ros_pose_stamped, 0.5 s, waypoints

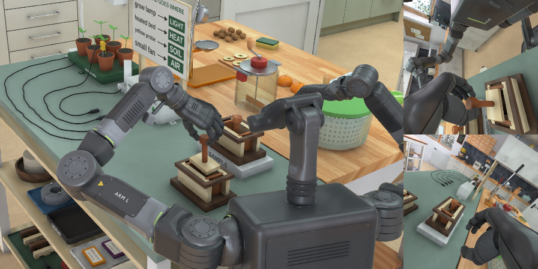R 492 -215 193, 18 25 -95, 89 38 27, 33, tips 15 23 124, 23 71 126, 6 71 125, -10 40 66, -21 39 60. L 446 96 182, 37 -30 -88, 64 77 1, 22, tips 14 -31 125, 22 -66 124, 3 -68 124, -12 -76 122, -27 -78 109. Base. Camera -887 557 947, 83 -29 -47, -30 -95 5
right_pose: {position: {x: 0.4920, y: -0.2154, z: 0.1927}, orientation: {x: 0.535, y: 0.830, z: 0.157, w: 0.008}}
right_gripper: {position: 0.0335}
right_thumb: {thumb_x: 0.0151, thumb_y: 0.0226, thumb_z: 0.1241}
right_index: {index_x: 0.0233, index_y: 0.0712, index_z: 0.1256}
right_middle: {middle_x: 0.0060, middle_y: 0.0710, middle_z: 0.1253}
right_ring: {ring_x: -0.0098, ring_y: 0.0400, ring_z: 0.0665}
right_little: {little_x: -0.0215, little_y: 0.0391, little_z: 0.0598}
left_pose: {position: {x: 0.4456, y: 0.0961, z: 0.1820}, orientation: {x: 0.330, y: 0.912, z: -0.080, w: 0.231}}
left_gripper: {position: 0.0216}
left_thumb: {thumb_x: 0.0142, thumb_y: -0.0306, thumb_z: 0.1248}
left_index: {index_x: 0.0222, index_y: -0.0660, index_z: 0.1243}
left_middle: {middle_x: 0.0031, middle_y: -0.0683, middle_z: 0.1237}
left_ring: {ring_x: -0.0124, ring_y: -0.0764, ring_z: 0.1217}
left_little: {little_x: -0.0271, little_y: -0.0784, little_z: 0.1091}
base: {forward: 0.0000, left: 0.0000, turn_left: 0.000}

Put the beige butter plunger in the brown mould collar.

right_pose: {position: {x: 0.4917, y: -0.2150, z: 0.1929}, orientation: {x: 0.534, y: 0.830, z: 0.157, w: 0.008}}
right_thumb: {thumb_x: 0.0149, thumb_y: 0.0228, thumb_z: 0.1241}
right_index: {index_x: 0.0233, index_y: 0.0713, index_z: 0.1256}
right_middle: {middle_x: 0.0060, middle_y: 0.0711, middle_z: 0.1253}
right_ring: {ring_x: -0.0096, ring_y: 0.0396, ring_z: 0.0663}
right_little: {little_x: -0.0213, little_y: 0.0391, little_z: 0.0594}
left_pose: {position: {x: 0.4446, y: 0.0963, z: 0.1730}, orientation: {x: 0.334, y: 0.918, z: -0.070, w: 0.200}}
left_gripper: {position: 0.0070}
left_thumb: {thumb_x: 0.0145, thumb_y: -0.0412, thumb_z: 0.1219}
left_index: {index_x: 0.0218, index_y: -0.0606, index_z: 0.1224}
left_middle: {middle_x: 0.0039, middle_y: -0.0626, middle_z: 0.1219}
left_ring: {ring_x: -0.0124, ring_y: -0.0763, ring_z: 0.1217}
left_little: {little_x: -0.0271, little_y: -0.0790, little_z: 0.1091}
base: {forward: 0.0001, left: -0.0002, turn_left: 0.000}
